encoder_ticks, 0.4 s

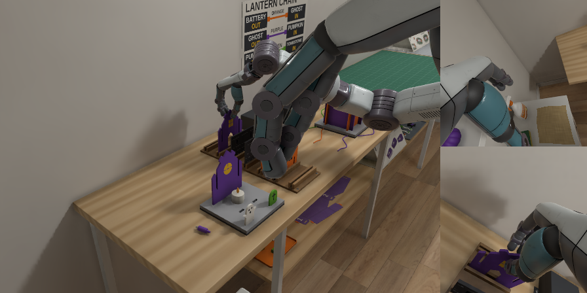R joints 77 32 -30 84 23 -86 38, 922 -335 163, 8 -3 -100, 94 -34 8, 18, tips 21 39 153, 30 77 155, 6 77 154. L joints 43 91 26 110 94 -97 21, 504 545 524, 0 0 -100, -100 0 0, 119, tips 21 14 152, 30 -130 154, 6 -130 154. Torso joints 469. Base. Camera 528 810 667, 31 -83 -47, -94 -34 -2
2925,2413,1706,3002,2305,1069,2481,18,21,39,153,30,77,155,6,77,154,2543,3084,2342,3303,3115,941,2287,119,21,14,152,30,-130,154,6,-130,154,469,0,0,2048

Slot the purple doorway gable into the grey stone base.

2897,2416,1707,3003,2293,1096,2488,18,21,39,153,30,78,155,6,77,154,2543,3084,2342,3303,3115,941,2286,119,21,14,152,30,-130,154,6,-130,154,469,0,0,2048
